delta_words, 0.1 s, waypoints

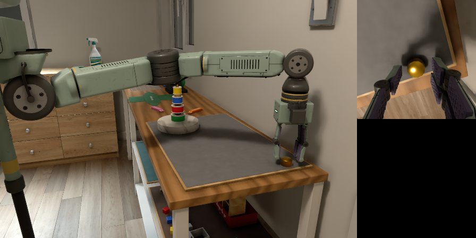R 298 322 671, 0 100 0, 100 0 -7, 46. Base. Camera 369, -1 31 95, 100 2 0

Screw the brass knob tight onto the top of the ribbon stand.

R down 15 away 1 tipaway 0 B500500500
